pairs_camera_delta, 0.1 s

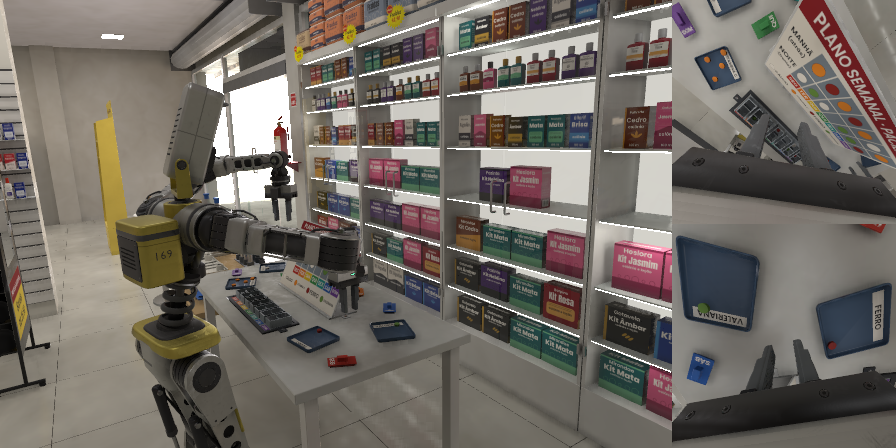R 40 243 1348, 5 98 20, -82 15 -55, 27. L -193 -24 1661, 5 98 21, 91 4 -42, 40. Base. Camera 589, -5 -98 -20

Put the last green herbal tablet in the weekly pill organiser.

R: position x=+61 y=-2 z=-16 rotation rx=+0.7 ry=+10.8 rz=+2.3 | L: position x=+0 y=+0 z=+1 | base forward=+0 left=+0 turn_left=+0.0
